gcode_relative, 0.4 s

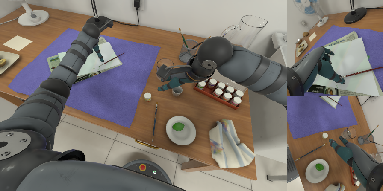R 380 -18 884, -28 -23 -93, 76 54 -36, 48, tips 69 88 87, 35 146 93, 6 155 100, -23 148 93, -49 124 82. L 557 447 803, 9 0 -100, -36 -93 -3, 65, tips 15 8 124, 15 -101 125, 6 -44 75, -10 -40 66, -21 -39 60. Camera 120 24 1280, 50 17 -85, 32 -95 0

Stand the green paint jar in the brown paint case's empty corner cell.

T2 G91 G1 X26.6 Y-52.2 Z-0.5 A-0.2 B4.9 C-8.9 S65.0
